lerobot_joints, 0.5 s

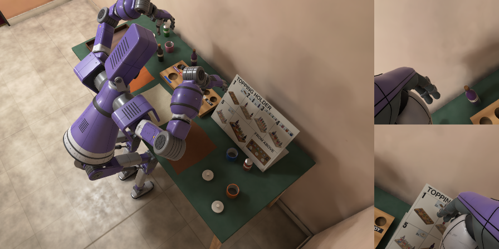R joints 45 119 27 116 108 -78 43, 426 -307 329, 0 1 -100, 99 -11 0, 96, tips 15 -12 123, 21 106 124, 4 106 125, -13 107 122. L joints 146 50 -67 108 83 -103 55, 511 183 315, 0 0 -100, -100 0 0, 68, tips 15 -6 124, 24 -88 126, 6 -89 125, -10 -40 66. Torso joints 275. Base. Camera -140 -892 1367, 31 42 -85, 80 -60 -1
{"right_j1.pos": 44.9, "right_j2.pos": 118.5, "right_j3.pos": 27.4, "right_j4.pos": 116.4, "right_j5.pos": 108.3, "right_j6.pos": -78.3, "right_j7.pos": 43.3, "right_grip.pos": 100, "right_thumb_x.pos": 15.0, "right_thumb_y.pos": -12.0, "right_thumb_z.pos": 123.1, "right_index_x.pos": 21.1, "right_index_y.pos": 105.6, "right_index_z.pos": 124.2, "right_middle_x.pos": 3.9, "right_middle_y.pos": 106.3, "right_middle_z.pos": 125.3, "right_ring_x.pos": -12.5, "right_ring_y.pos": 106.7, "right_ring_z.pos": 121.6, "left_j1.pos": 146.3, "left_j2.pos": 49.7, "left_j3.pos": -67.2, "left_j4.pos": 108.0, "left_j5.pos": 82.9, "left_j6.pos": -102.7, "left_j7.pos": 55.4, "left_grip.pos": 71, "left_thumb_x.pos": 15.2, "left_thumb_y.pos": -5.5, "left_thumb_z.pos": 124.5, "left_index_x.pos": 23.8, "left_index_y.pos": -88.4, "left_index_z.pos": 125.6, "left_middle_x.pos": 5.8, "left_middle_y.pos": -88.8, "left_middle_z.pos": 125.3, "left_ring_x.pos": -9.9, "left_ring_y.pos": -40.0, "left_ring_z.pos": 66.3, "t1.pos": 274.8, "forward.pos": 0.0, "left.pos": 0.0, "turn_left.pos": 0.0}

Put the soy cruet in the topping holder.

{"right_j1.pos": 58.4, "right_j2.pos": 99.9, "right_j3.pos": 13.5, "right_j4.pos": 113.4, "right_j5.pos": 92.0, "right_j6.pos": -89.0, "right_j7.pos": 35.2, "right_grip.pos": 100, "right_thumb_x.pos": 14.9, "right_thumb_y.pos": -12.0, "right_thumb_z.pos": 123.1, "right_index_x.pos": 21.1, "right_index_y.pos": 105.6, "right_index_z.pos": 124.3, "right_middle_x.pos": 3.9, "right_middle_y.pos": 106.3, "right_middle_z.pos": 125.3, "right_ring_x.pos": -12.6, "right_ring_y.pos": 106.7, "right_ring_z.pos": 121.6, "left_j1.pos": 139.6, "left_j2.pos": 59.0, "left_j3.pos": -67.0, "left_j4.pos": 113.3, "left_j5.pos": 80.4, "left_j6.pos": -97.1, "left_j7.pos": 51.4, "left_grip.pos": 72, "left_thumb_x.pos": 15.3, "left_thumb_y.pos": -4.7, "left_thumb_z.pos": 124.3, "left_index_x.pos": 23.8, "left_index_y.pos": -88.8, "left_index_z.pos": 125.5, "left_middle_x.pos": 5.8, "left_middle_y.pos": -88.2, "left_middle_z.pos": 125.3, "left_ring_x.pos": -9.9, "left_ring_y.pos": -40.3, "left_ring_z.pos": 66.0, "t1.pos": 274.8, "forward.pos": -0.2, "left.pos": -0.1, "turn_left.pos": 0.0}
